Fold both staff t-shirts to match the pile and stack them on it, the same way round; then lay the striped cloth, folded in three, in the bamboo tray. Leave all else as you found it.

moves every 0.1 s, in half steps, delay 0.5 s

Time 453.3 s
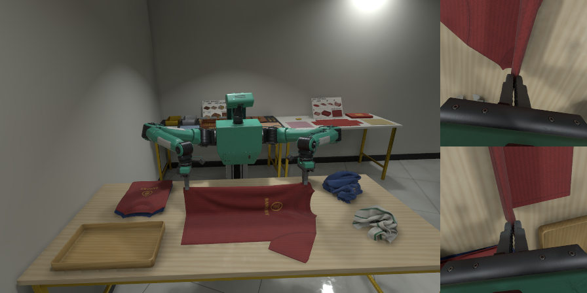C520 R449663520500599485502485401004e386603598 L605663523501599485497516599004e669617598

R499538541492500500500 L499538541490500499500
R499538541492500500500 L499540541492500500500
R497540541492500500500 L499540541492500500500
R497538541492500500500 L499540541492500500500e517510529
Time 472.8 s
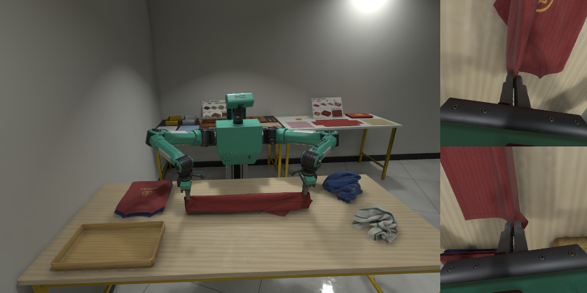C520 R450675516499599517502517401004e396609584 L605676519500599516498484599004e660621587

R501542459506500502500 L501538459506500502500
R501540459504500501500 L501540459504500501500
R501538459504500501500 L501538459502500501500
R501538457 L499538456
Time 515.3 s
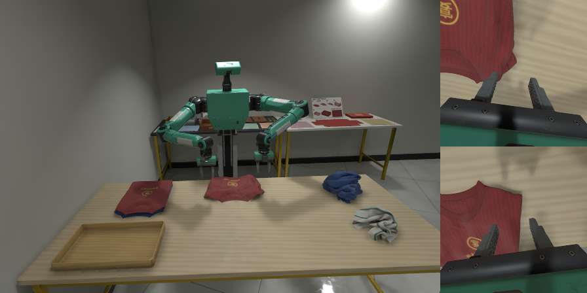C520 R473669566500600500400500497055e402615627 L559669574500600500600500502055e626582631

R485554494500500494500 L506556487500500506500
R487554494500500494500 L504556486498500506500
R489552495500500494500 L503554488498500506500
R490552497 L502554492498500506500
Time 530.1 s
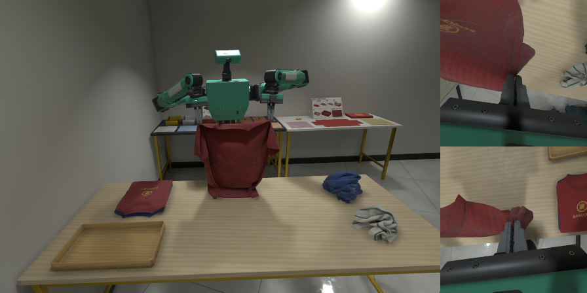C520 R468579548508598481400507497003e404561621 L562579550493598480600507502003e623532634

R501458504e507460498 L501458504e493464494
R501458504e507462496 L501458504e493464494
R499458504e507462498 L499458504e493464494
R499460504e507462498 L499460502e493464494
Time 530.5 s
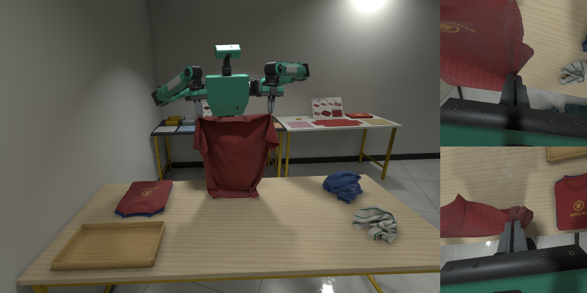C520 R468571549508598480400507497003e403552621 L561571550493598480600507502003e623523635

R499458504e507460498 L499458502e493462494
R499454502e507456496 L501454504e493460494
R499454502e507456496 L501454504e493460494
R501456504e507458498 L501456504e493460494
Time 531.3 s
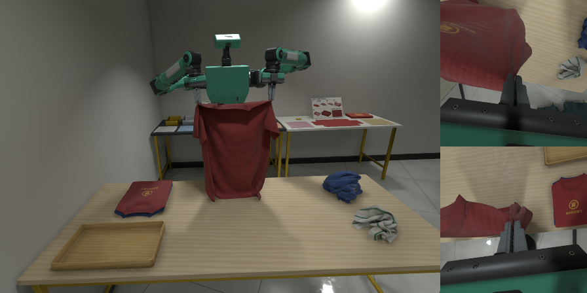C520 R468553548508598481400507497003e403535621 L561553550493598480600507502003e623506635

R499496502
hold
L501494504
hold
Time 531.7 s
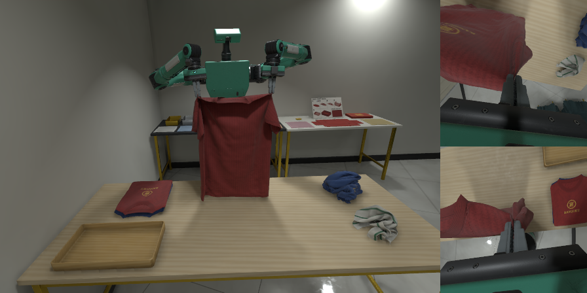C520 R468545548508598480400507497003e403527621 L561545550493598480600507502003e623498635

hold
hold
hold
hold
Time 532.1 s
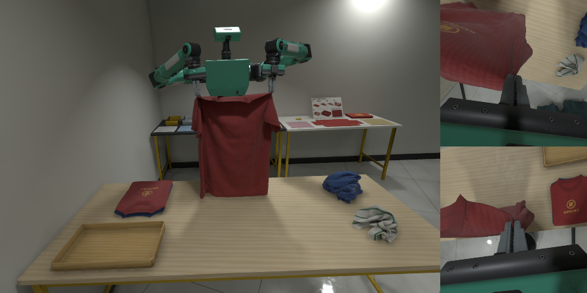C520 R468544548508598481400507497003e403526621 L561545550493598480600507502003e623497634

hold
hold
hold
hold
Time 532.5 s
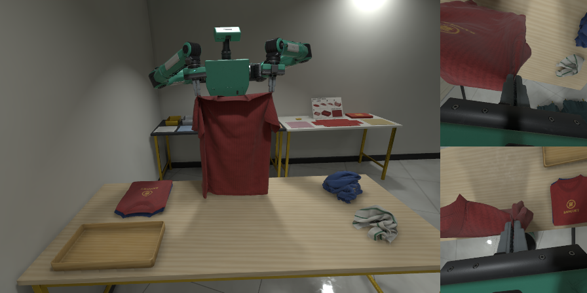C520 R468544548508598480400507497003e403526621 L562544550493598480600507502003e623496635

hold
hold
hold
hold
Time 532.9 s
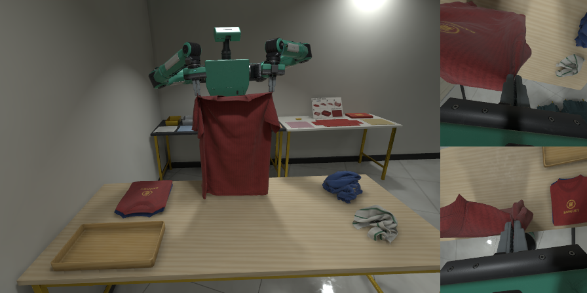C520 R468544548508598480400507497003e403526621 L562544550493598480600507502003e623496635

hold
hold
hold
hold
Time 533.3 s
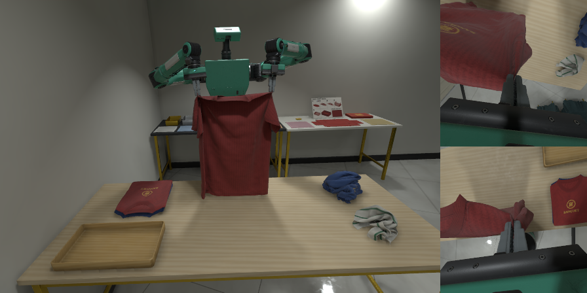C520 R468544548508598480400507497003e403526621 L562544550493598480600507502003e623496635

hold
hold
hold
hold
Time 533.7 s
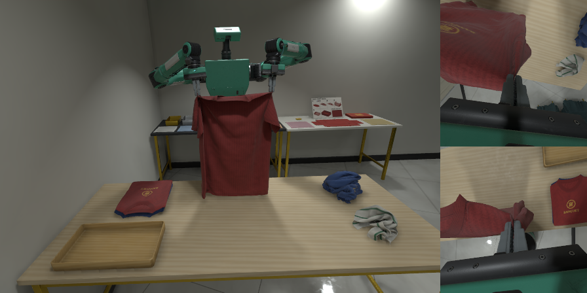C520 R468544548508598480400507497003e403526621 L562544550493598480600507502003e623496635

R498462506 L500462506
R499428504499498502500e513442497 L501428511500498500500
R502422499497492503500e520434495 L498422531501490502500
R502442492495484505500e522456494 L494444554503482505500
R502466484493476504500e520480493 L491468570502474507500
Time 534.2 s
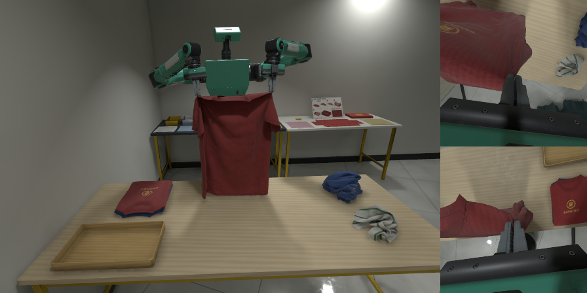C520 R468544548508598480400507497003e403526621 L562544550493598480600507502003e623496635

R502480476490470506500 L488482575504470509500
R503490472488470507500 L483492578506468510500
R505492472488470507500 L477494579506468510500e519488522
R504494476490470508500 L469496579506468510500e515486521
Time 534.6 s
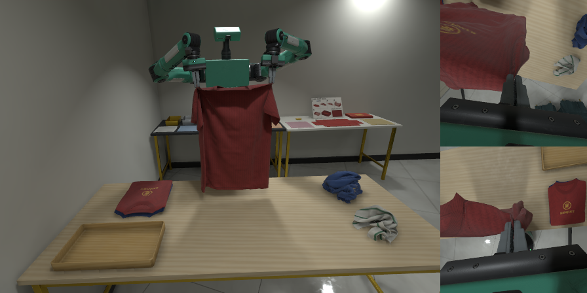C520 R468534548507598480400506495003e404517621 L561534552493598481600508504003e623492636

R505496481489468510500 L464498579506466510500e510488515
R505496481489470510500 L458498578506466510500e504488509
R507498481489470510500 L454498577506466508500e498486508
R507498481489470510500 L449500573506468508500e489484501
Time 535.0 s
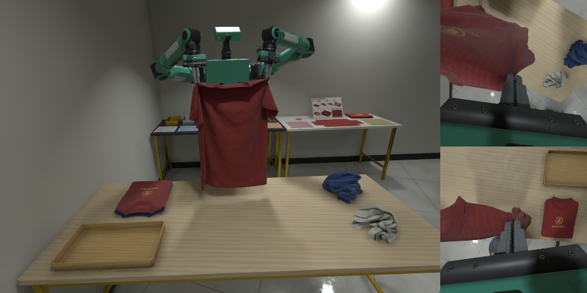C520 R469529542507596475404500473003e407514620 L558529569491598481595514527003e629489642

R507498483489470511500 L444500570506468508500e484482498
R508496486491470512500 L441498567506468508500e479478494
R510498486491470512500 L436500568506466508500e473476493
R509498490491472512500 L433498563506468508500e466474489
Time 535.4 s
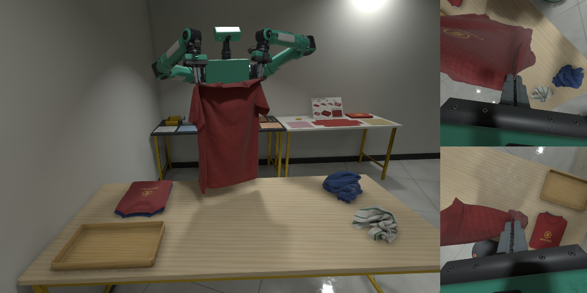C520 R470528537507595470412492453003e410513619 L550528584489598482585519550002e632486647

R510498492488472513500 L428498559506468508500e457474484
R510496494488472513500 L425498556506468508500e450472485
R509498496490472514500 L423500554506468508500e446470485
R509496498492472514500 L422500550506470508500e440472484
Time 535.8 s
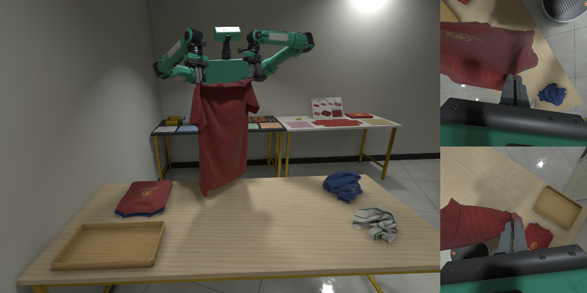C520 R472529533507593465426482436003e412512618 L539529598488598484570520569002e630481647

R508496500491472516500 L419498547506470508500e434472482
R507498504490472516500 L418498542506470508500e430474483
R509498506490472516500 L419498540507470506500e428474485
R508498508491472516500 L417498538507472506500e423476487
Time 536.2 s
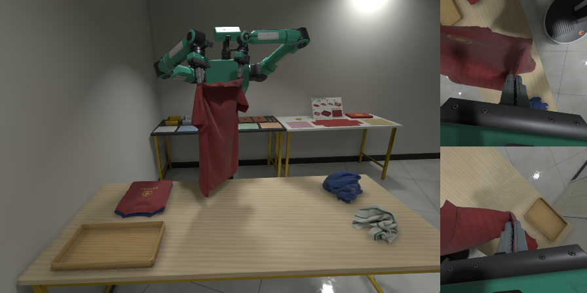C520 R474529531506591460440471425003e413512618 L526529608486598484554521582002e621475645

R508498510491472518500 L414498535507472506500e420478489
R505498514491474518500 L413498530506472508500e417480492
R504498518493474519500 L414498529507472506500e417482494
R503496519493474519500 L416498527505474505500e418486497
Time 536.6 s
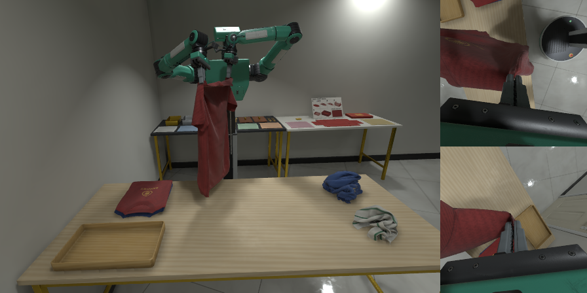C520 R476528530505589455460461417003e412511618 L509529617485598486534518592002e608468643

R506498518493476519500 L420500526505476505500e422490498
R505498514494484513500 L450498518503484505500
L483498508
hold
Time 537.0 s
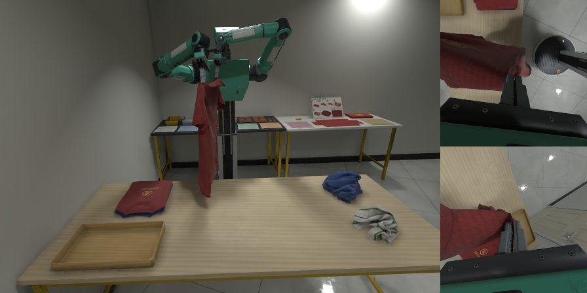C520 R477529532503587450485451414003e411511619 L489529624483598488511514598002e591462641

L508498502
hold
hold
R499496504 L500498506
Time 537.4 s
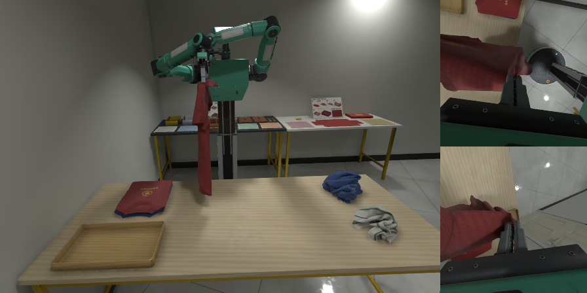C520 R477529535501585447502447415003e408510620 L474529628483598489497511599002e576459642

hold
hold
R505496503 L505498503
hold
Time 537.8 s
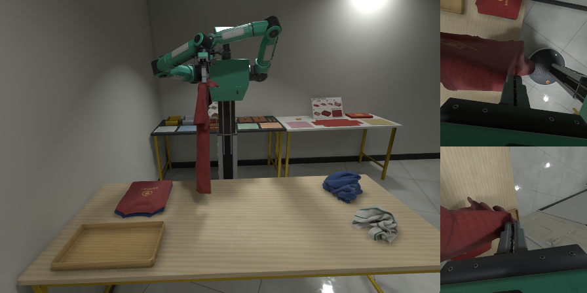C520 R478529534501585447502447415003e408510620 L475529628482598489497511599002e576459641

R503496503
hold
hold
B501499500
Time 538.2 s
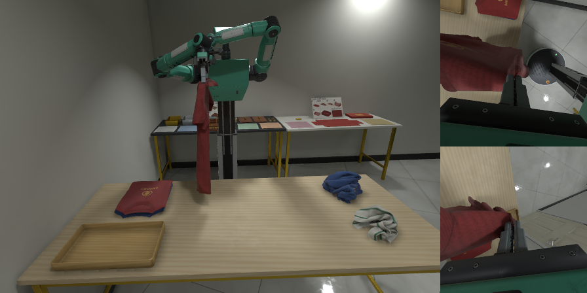C520 R477529534501585447502447415003e408510620 L475529628482598489497511599002e576459641

B507497500
B515493500
B524489500
B532485499
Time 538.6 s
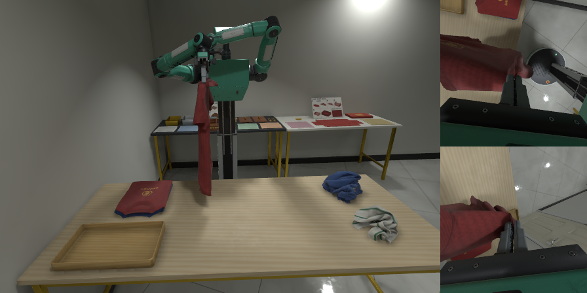C520 R478529534501585447502447415003e409510620 L475529628482598489497511599002e576459641

B539482499
B544479499
B548477500
B550476499
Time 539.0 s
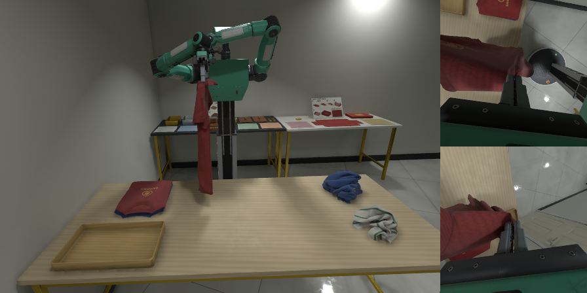C520 R476528532501585447502447415003e407510617 L474528626482598488497511599002e575459639

B552476499
B551476499
B548478500
B545479500
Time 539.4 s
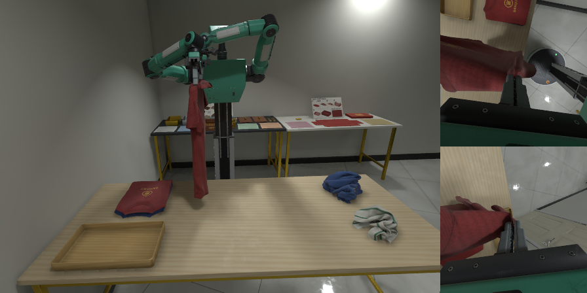C520 R468529513501585447502447415003e401510602 L466529607482598489497511599002e568459623

B540481499
B533484499
B526488499
B518492500
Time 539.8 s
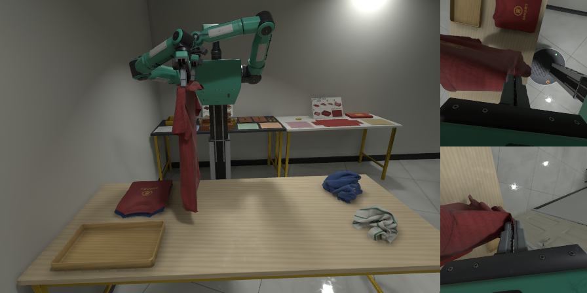C520 R459528495501585447502447415003e391510581 L457529589482598489497511599002e559459602

B509496500
hold
hold
hold
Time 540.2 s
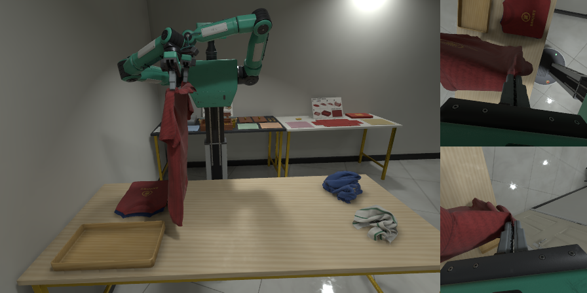C520 R451529477501585447502447415003e383510564 L450529571482598489497510599002e551459584

hold
hold
hold
hold
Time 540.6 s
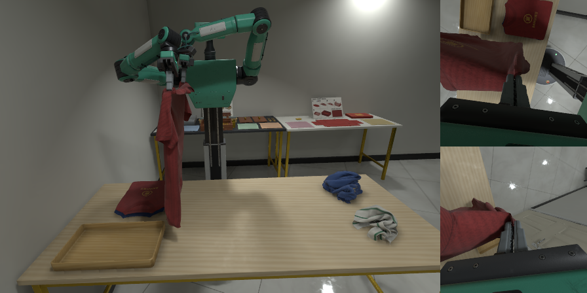C520 R450528473501585447502447415003e381510559 L448529567482598489497511599002e549458580

hold
hold
L505498505
R501498502
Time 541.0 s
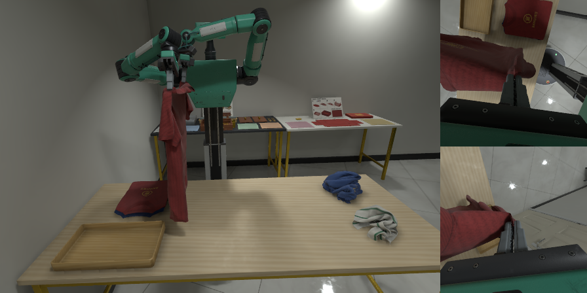C520 R449529473501585447502447415003e381510559 L448529567482598489497511599002e549459579

R502500501
hold
L501498502
hold
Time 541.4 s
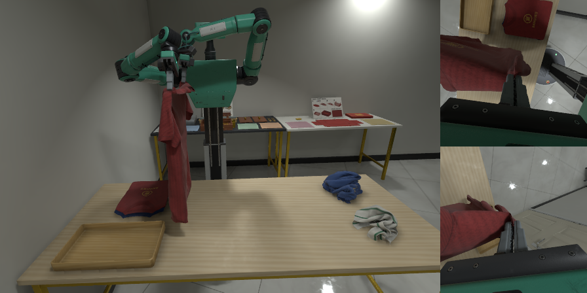C520 R450528473501585447502447415003e381510559 L448529567482598489497511599002e549459580

hold
hold
hold
hold
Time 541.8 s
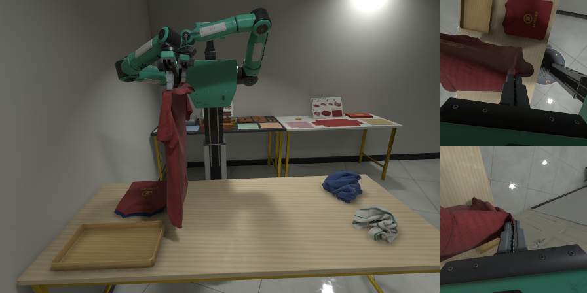C520 R450529473501585447502447415003e381510559 L448529567482598489497511599002e549459579

hold
hold
hold
hold
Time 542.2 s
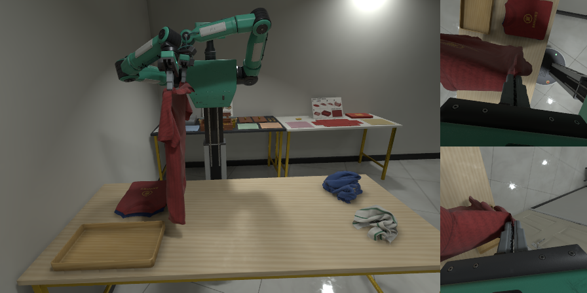C520 R450529473501585447502447415003e381510559 L448529567482598489497511599002e549459579

hold
hold
hold
hold
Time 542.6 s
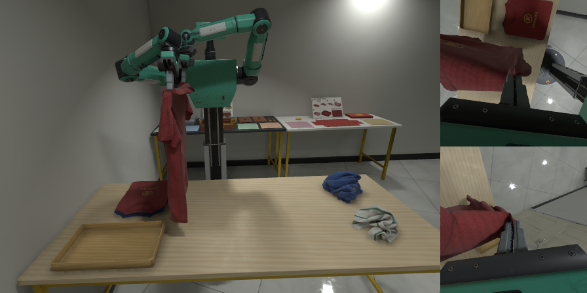C520 R450529473501585447502447415003e381510559 L448529567482598489497511599002e549459579

hold
hold
hold
hold
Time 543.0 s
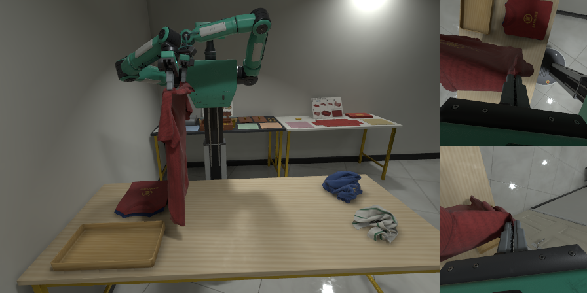C520 R450529473501585447502447415003e381510559 L448529567482598489497511599002e549459579

hold
hold
hold
hold
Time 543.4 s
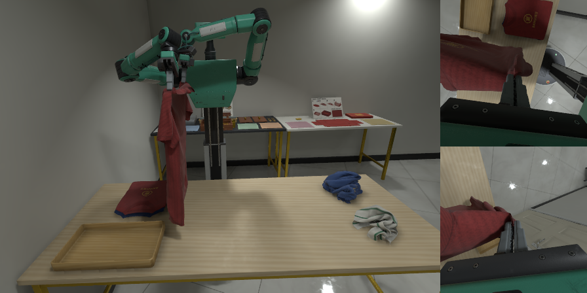C520 R450529473501585447502447415003e381510559 L448529567482598489497511599002e549459579

hold
hold
hold
hold
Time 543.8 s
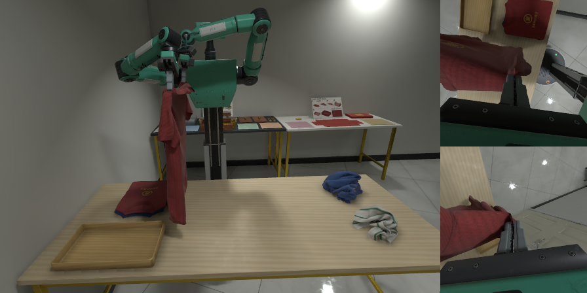C520 R450529473501585447502447415003e381510559 L448529567482598489497511599002e549459579

hold
hold
hold
hold
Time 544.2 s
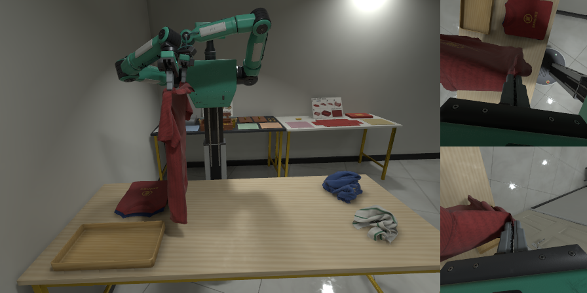C520 R450529473501585447502447415003e381510559 L448529567482598489497511599002e549459579

hold
hold
hold
hold
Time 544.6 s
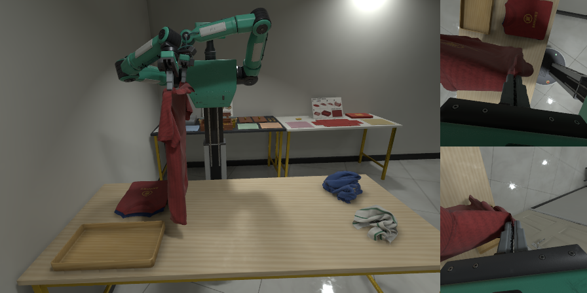C520 R450529473501585447502447415003e381510559 L448529567482598489497511599002e549459579

hold
hold
hold
hold
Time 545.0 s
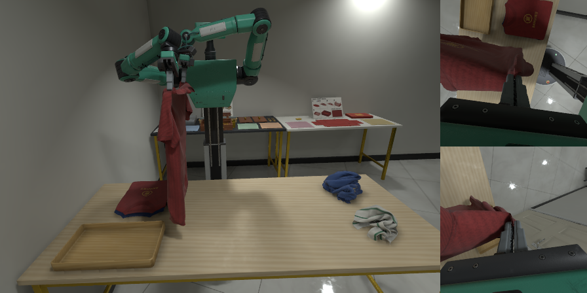C520 R450529473501585447502447415003e381510559 L448529567482598489497511599002e549459579

hold
hold
hold
hold
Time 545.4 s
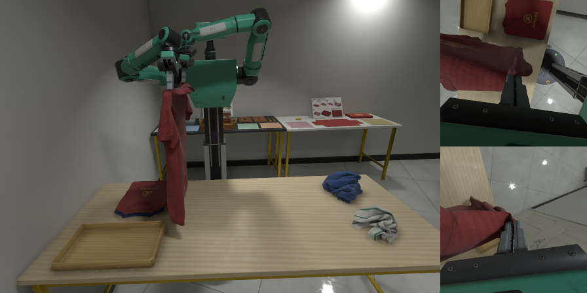C520 R450529473501585447502447415003e381510559 L448529567482598489497511599002e549459579

hold
hold
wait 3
R511526505 L511526505
R521552506500498500500 L519554505500498500500
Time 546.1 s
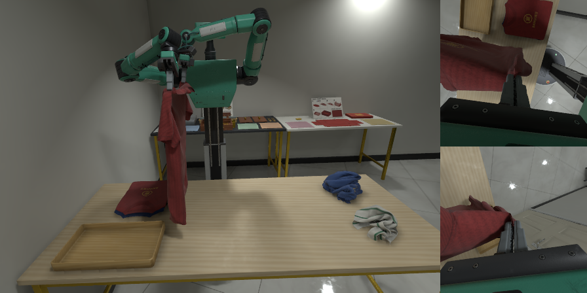C520 R450529473501585447502447415003e381510559 L448529567482598489497511599002e549459579

R536564504 L534564505e519518484
R547556502499498498500 L545556502501498498500e527514491
R555552504499498496500 L555550504501500496500e534514490
R559548505502498494500 L560548508501500496500e536518491
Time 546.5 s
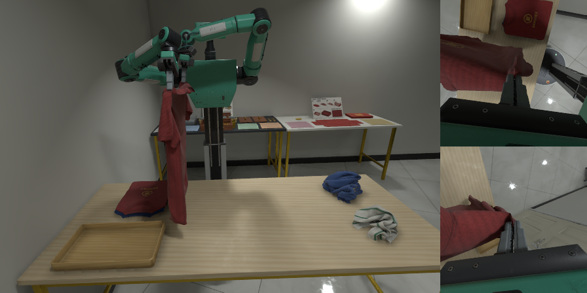C520 R450529473501585447502447415003e381510559 L448529567482598489497511599002e549459579

R557546505501498496500 L558546507501498496500e538516491
R557548505501498496500 L559548505501498496500e536518491
R557548505499498496500 L557548503501500496500e535518493
R557546505500498494500 L555546502501500496500
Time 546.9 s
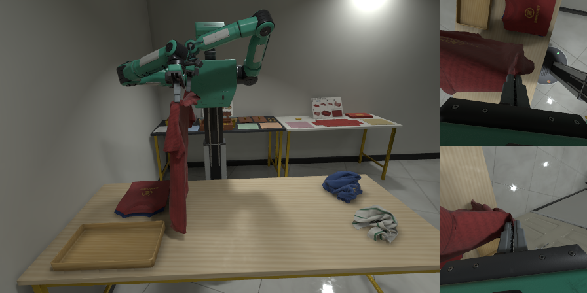C520 R457542473502585447502447415003e383515557 L455542567483598489497511599002e552462577

R557548505502498494500 L557548503501500496500
R555546502501498496500 L557546505501500496500
R557548505501498496500 L557548505499500496500
R557546505499498496500 L557546505499498496500e528516497
